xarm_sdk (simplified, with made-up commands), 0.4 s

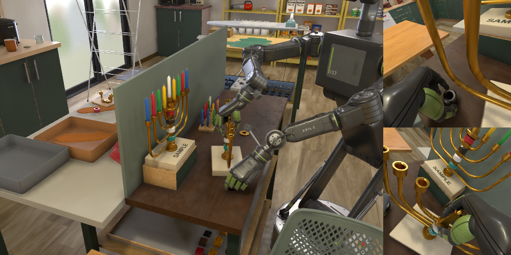R 626 -57 957, 4 12 -99, 90 -43 -1, 17, tips 16 30 125, 24 62 126, 7 62 126, -10 43 56, -22 42 51. L 705 98 842, 10 -36 -93, -97 -26 0, 22, tips 15 -21 124, 15 -72 126, 6 -44 74, -10 -40 66, -22 -39 60. Base. Camera 1281 869 1542, -42 -79 -45, -88 47 0
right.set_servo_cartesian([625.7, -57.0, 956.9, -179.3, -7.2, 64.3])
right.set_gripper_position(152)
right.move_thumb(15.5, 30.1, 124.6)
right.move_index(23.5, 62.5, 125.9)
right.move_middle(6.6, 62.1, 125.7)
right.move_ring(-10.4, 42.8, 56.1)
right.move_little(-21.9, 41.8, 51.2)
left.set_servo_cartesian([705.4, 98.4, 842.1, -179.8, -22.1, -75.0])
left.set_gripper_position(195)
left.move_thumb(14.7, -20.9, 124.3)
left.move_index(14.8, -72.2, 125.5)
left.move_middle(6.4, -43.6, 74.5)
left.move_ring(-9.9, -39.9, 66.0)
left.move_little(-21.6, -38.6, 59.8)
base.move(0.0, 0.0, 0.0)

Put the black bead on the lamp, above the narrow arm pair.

right.set_servo_cartesian([624.8, -55.9, 957.3, -179.2, -7.2, 64.3])
right.set_gripper_position(299)
right.move_thumb(15.5, 22.8, 124.5)
right.move_index(23.5, 71.8, 124.8)
right.move_middle(6.5, 70.4, 125.5)
right.move_ring(-10.4, 40.8, 62.1)
right.move_little(-21.9, 40.8, 54.2)
left.set_servo_cartesian([705.2, 98.6, 836.6, -179.7, -22.1, -75.0])
left.set_gripper_position(19)
left.move_thumb(14.8, -27.8, 123.7)
left.move_index(15.6, -61.3, 124.0)
left.move_middle(5.7, -43.5, 74.2)
left.move_ring(-10.0, -40.0, 65.5)
left.move_little(-20.6, -39.6, 58.8)
base.move(0.1, 0.0, 0.0)
